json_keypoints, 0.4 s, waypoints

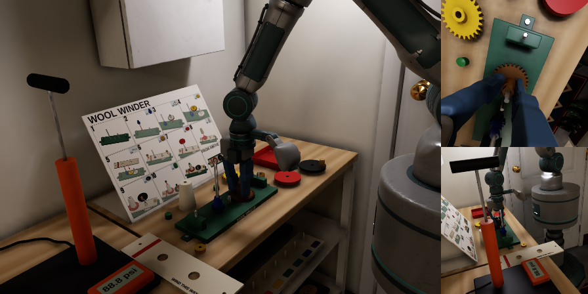R 457 218 36, 0 0 -100, -100 -6 0, 21. Base. Camera -129 870 517, 66 -65 -37, -71 -70 -6
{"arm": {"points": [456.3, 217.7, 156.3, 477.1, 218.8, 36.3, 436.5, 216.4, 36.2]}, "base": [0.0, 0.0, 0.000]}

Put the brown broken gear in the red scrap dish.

{"arm": {"points": [456.6, 217.9, 172.7, 471.7, 218.6, 52.8, 442.9, 216.9, 52.6]}, "base": [0.2, 0.0, 0.000]}
